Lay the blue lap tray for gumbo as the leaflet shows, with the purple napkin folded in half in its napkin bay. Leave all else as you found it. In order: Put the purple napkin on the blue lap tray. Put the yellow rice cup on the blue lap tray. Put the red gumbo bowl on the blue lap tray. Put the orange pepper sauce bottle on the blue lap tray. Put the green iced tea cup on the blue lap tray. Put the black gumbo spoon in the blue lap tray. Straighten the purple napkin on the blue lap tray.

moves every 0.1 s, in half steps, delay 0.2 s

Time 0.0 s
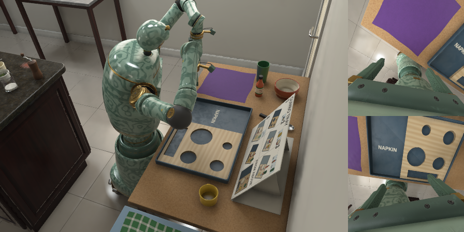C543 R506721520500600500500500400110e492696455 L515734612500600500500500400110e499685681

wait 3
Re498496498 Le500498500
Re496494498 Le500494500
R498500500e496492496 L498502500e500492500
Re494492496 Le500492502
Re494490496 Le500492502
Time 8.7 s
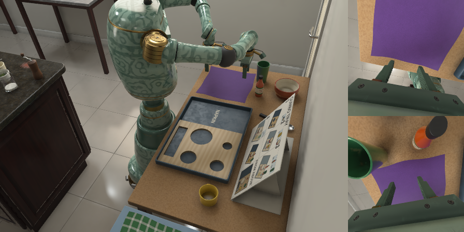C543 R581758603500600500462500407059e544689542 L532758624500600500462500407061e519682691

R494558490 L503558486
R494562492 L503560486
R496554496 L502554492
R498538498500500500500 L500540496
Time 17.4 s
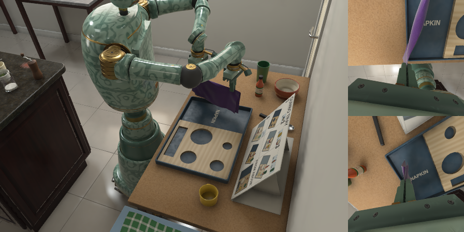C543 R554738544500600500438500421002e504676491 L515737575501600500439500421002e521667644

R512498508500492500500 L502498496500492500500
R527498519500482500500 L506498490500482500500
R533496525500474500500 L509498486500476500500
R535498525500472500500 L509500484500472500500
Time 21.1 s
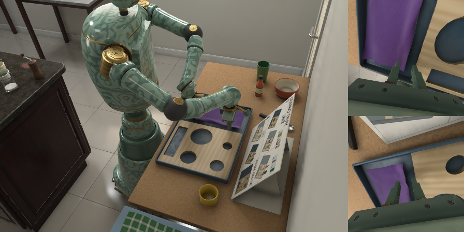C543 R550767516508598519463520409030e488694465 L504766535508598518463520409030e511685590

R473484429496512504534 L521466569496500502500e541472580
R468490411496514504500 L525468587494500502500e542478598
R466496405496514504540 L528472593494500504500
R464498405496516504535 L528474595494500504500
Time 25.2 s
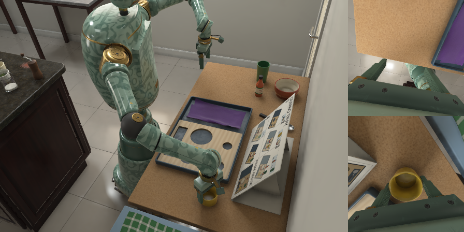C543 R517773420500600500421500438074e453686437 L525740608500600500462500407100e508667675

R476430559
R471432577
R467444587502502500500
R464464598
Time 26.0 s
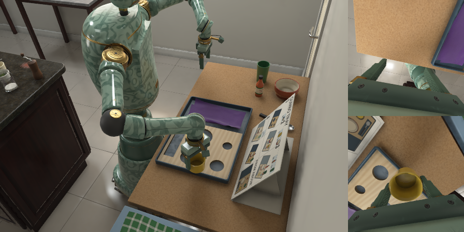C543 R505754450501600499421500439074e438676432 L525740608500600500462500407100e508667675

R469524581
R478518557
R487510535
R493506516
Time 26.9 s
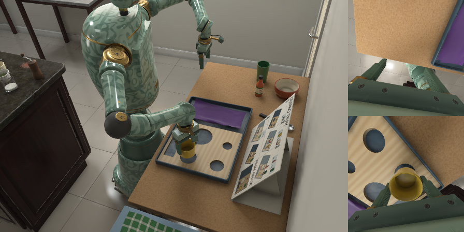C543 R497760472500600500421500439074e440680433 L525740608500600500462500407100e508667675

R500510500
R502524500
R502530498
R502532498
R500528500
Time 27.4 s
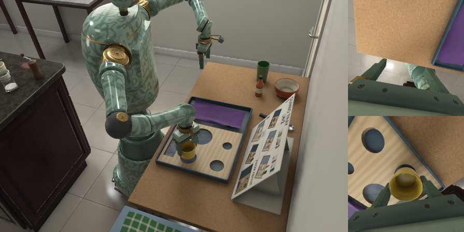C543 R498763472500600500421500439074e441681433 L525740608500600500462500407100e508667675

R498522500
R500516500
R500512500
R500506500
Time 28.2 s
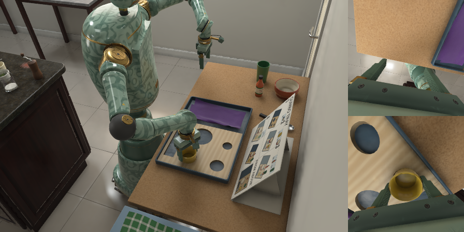C543 R498771472500600500421500439074e443685434 L525740608500600500462500407100e508667675

hold
hold
R500490500
R500476500
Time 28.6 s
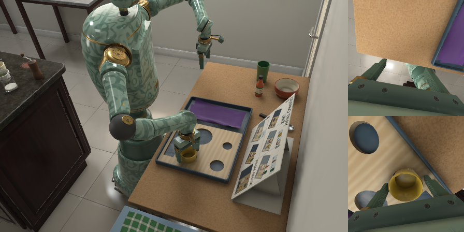C543 R498771472500600500421500439092e443685434 L525740608500600500462500407100e508667675

R502460502
R502440504
R510426506
R524418511
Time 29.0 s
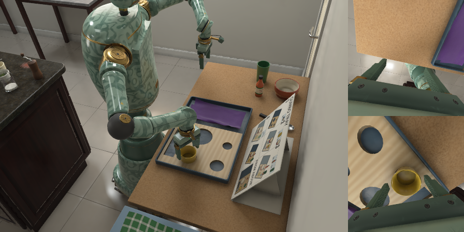C543 R498765472500600500421500439092e442683433 L525740608500600500462500407100e508667675

R533422517500500500504
R535428519
R527442515500500500504
R518462509e520482503
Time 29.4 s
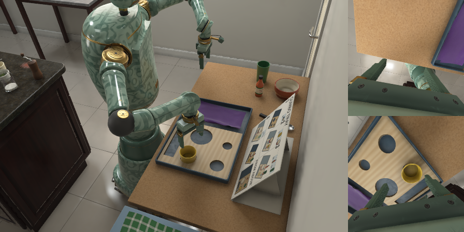C543 R504747475500600500421500439096e444678433 L525740608500600500462500407100e508667675

R510480506e512488502 Le500506498
R502492502
hold
hold
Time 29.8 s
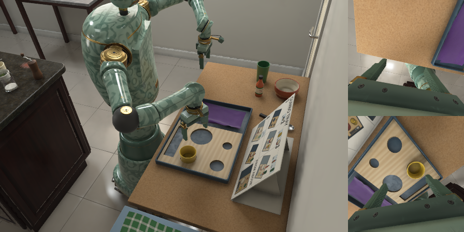C543 R507740477500600500421500439100e448676434 L525739608500600500462500407100e508667675

hold
B500500497
B502500490
B503501479
B505502467
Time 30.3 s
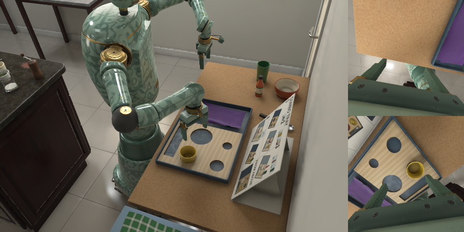C543 R506740476500600500420500440100e447676434 L525740607500600500462500408100e508668675

B506502457
B508502448
B509502440
B510502434
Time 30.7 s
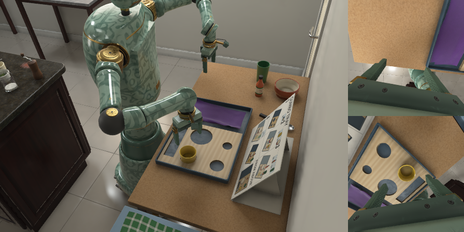C543 R498740468500600500414500449100e437676432 L531740596500600500452500413100e519668667

B511502428
B511502426
B511502424
B511503424
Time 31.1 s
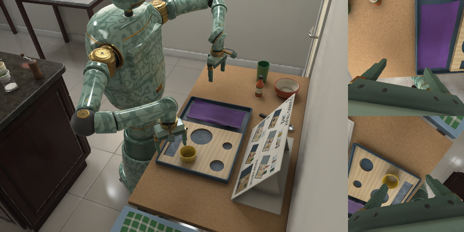C543 R479740455500600500405500468100e413676433 L539740574500600500434500425100e541668646

B511503424
B511502429
B510502434
B509502440
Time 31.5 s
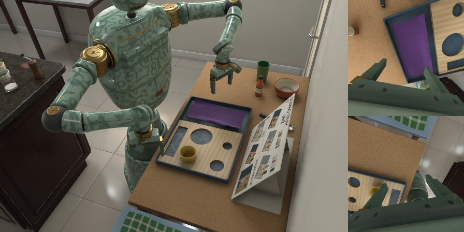C543 R456740446500600500400500491100e386676440 L541740547500600500419500442100e561668617

B508502448
R500498502 B506502458
B504501468
B503501478
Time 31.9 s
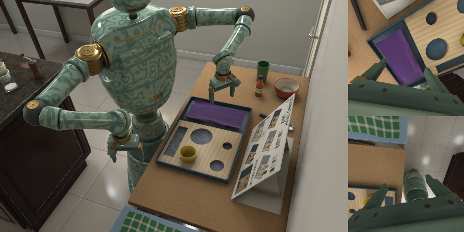C543 R438740442500600500400500508100e367676449 L539740527500600500410500457100e571668591

B502500490
hold
hold
hold
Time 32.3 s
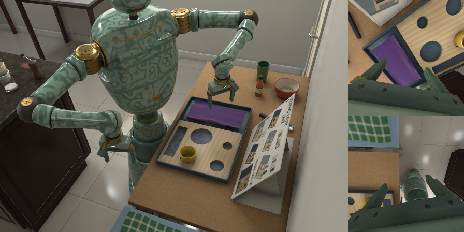C543 R432740442500600500401500514100e360676454 L538739521500600500407500462100e574668580

hold
L512502510
L531506519500498500500
L555510534500494500500
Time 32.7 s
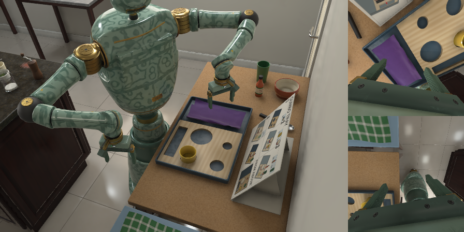C543 R432740442500600500401500514100e360676454 L538740521500600500407500462100e574668581

L576514547500492498500
L586516555500492498500
L588516557502492500500
L590518556502492500500
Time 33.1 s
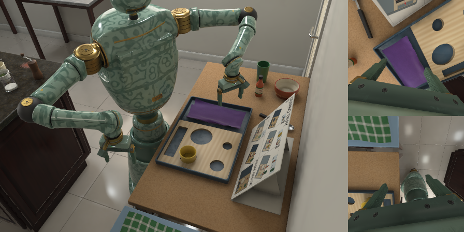C543 R432740442500600500401500514100e360676454 L551742529500600500409500458100e575669592

L590518554502492498468
L588516555500492498500
L588516555500490498460
L588516555502490498466
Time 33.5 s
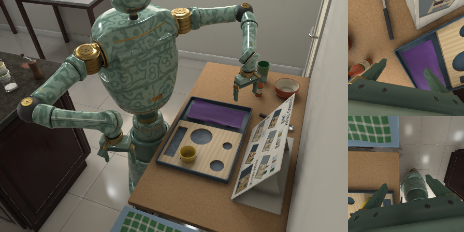C543 R432740442500600500401500514100e360676454 L571746542500600501412501452085e573671608

L588516555502492498500
L588516555500492498500
L588518555500492498500
L588516555500492498500
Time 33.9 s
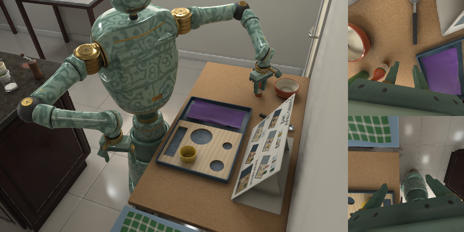C543 R432740442500600500401500514100e360676454 L589750552501600501415501447036e571672617

L586516553500492498500
L578516549500492498500e506500488
L570512541502492496500
L551506528
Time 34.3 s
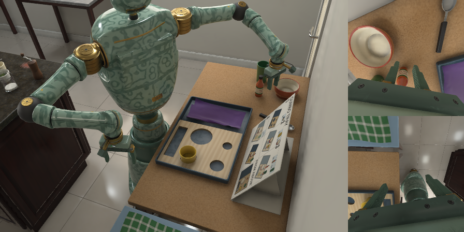C543 R432740442500600500401500514100e360676454 L610754566501600501419502441036e570674619

L529506517500498498500
L512502508
hold
hold
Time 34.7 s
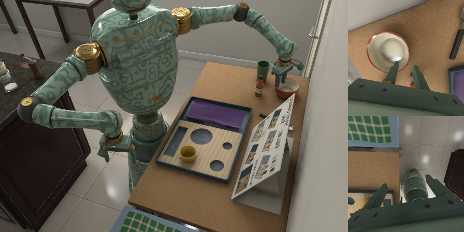C543 R432740442500600500401500514100e360676454 L620756572502600502421503439036e571674616

hold
hold
L500506488
L501518478
L501540484
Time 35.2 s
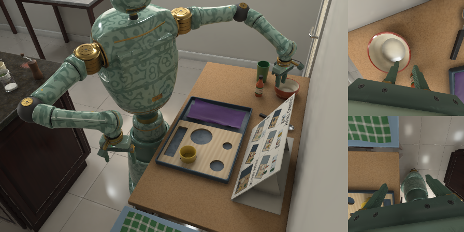C543 R432740442500600500401500514100e360676454 L620756572503600502421503439036e571674616

L500558496
L500550502
L500532502500500500464
L498516500
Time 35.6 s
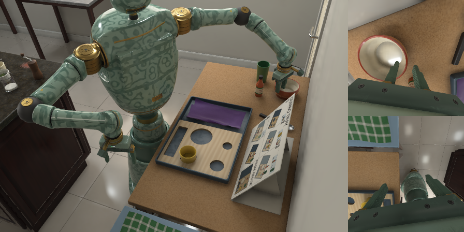C543 R432740442500600500401500514100e360676454 L621764569502600502421503439036e572677611

L498506500
hold
hold
hold
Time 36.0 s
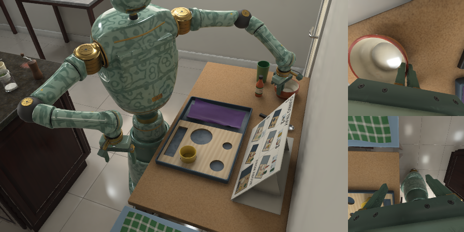C543 R432740442500600500401500514100e360676454 L621769569502600502421503439006e572679609

L496486496
L490470488
L471458465500502498500
L448454440500506498500
L435458427502506500500
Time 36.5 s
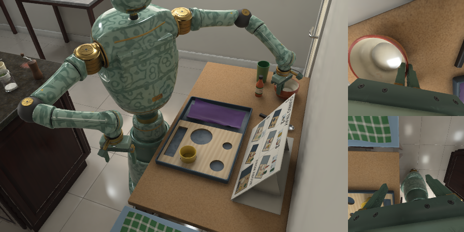C543 R432740442500600500401500514100e360676454 L620766568502600502421503439006e572678610

L431464423500506500500e507484478
L431466423500506500500
L427466423500506500500
L421470427500508500500
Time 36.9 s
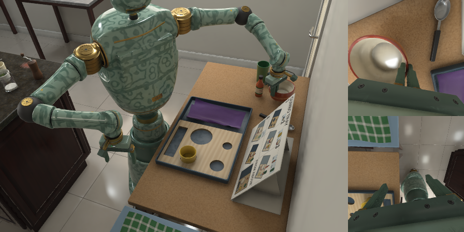C543 R432740442500600500401500514100e360676454 L608759555502600502419503441006e573675609

L417476433500508500500
L412482439500506500500
L406486444500506500500
L402492450e502492450
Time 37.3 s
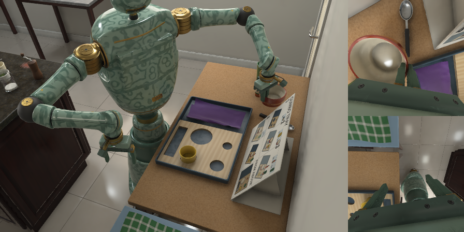C543 R432740442500600500401500514100e360676454 L590752537502600502416503446006e574673602

L400496454500504498500e500494446
L400498458500506498500e498496440
L398498458500506500500e495496432
L402498458500506500500
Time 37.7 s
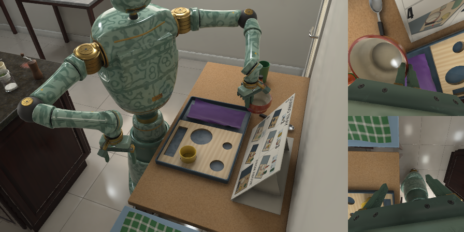C543 R432740442500600500401500514100e360675454 L568750525503600501414503449006e574672591

L400498458
L398496458500504500500
L398496456500506500500
L398498456500506500500
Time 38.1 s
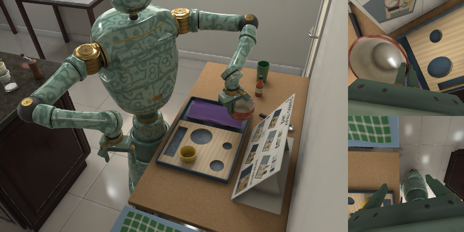C543 R432740442500600500401500514100e360676454 L549751517503600501412503452006e573671576

L400498458500504500500
L398498458500504500500
L400500460500506498500
L411512466500508498500
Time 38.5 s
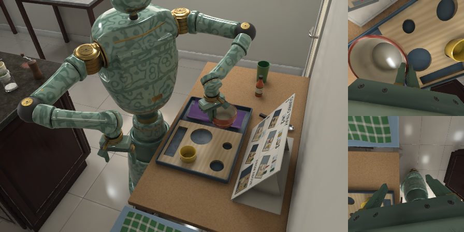C543 R432740442500600500401500514100e360676454 L524751506502600502411503455006e566671557

L425524473500508500500
L449524484
L472520493500504500500
L490510498
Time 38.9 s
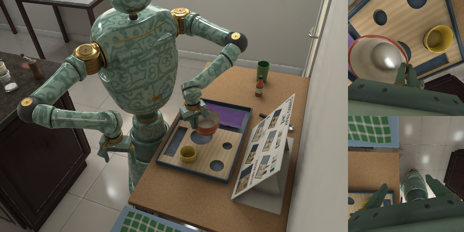C543 R432740441500600500401500514100e360676454 L504754498503600502408503460006e554674540

hold
L502496502500500498500
hold
L500498502
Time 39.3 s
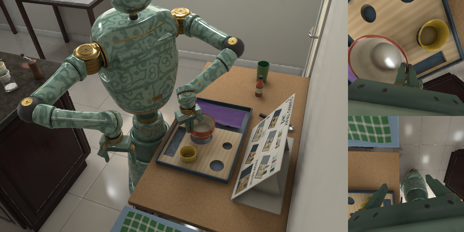C543 R432740442500600500401500514100e360676454 L501757497502600502408503461006e551677538

hold
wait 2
L498508502
L496520502
L496526502
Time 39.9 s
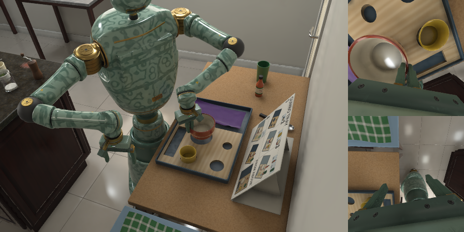C543 R432740442500600500401500514100e360676454 L501757497502600501408503461006e551677538

L498526500
L500524502
L500518502
L500514502
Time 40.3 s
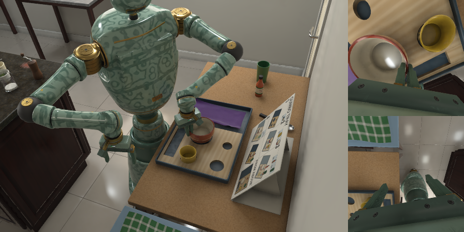C543 R432740442500600500401500514100e360676454 L500763497502600502408503462006e550681537

L500512500
hold
hold
L500502502500500500521
